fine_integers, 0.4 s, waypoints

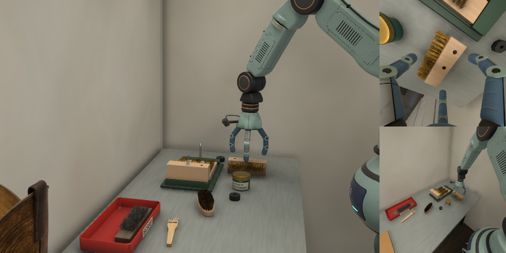R 409 -298 78, 0 0 -100, -3 -100 0, 112, tips 0 -64 147, 55 32 147, -55 32 147. Base. Camera 357 1185 529, 17 -96 -24, -98 -18 1
40910,-29775,7794,-31404,503,-65,11174,0,-6416,14678,5518,3192,14700,-5507,3203,14707,0,0,0

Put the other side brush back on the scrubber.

40842,-29829,4129,-31426,530,-77,11197,0,-6415,14683,5548,3213,14695,-5534,3227,14702,2,9,-1
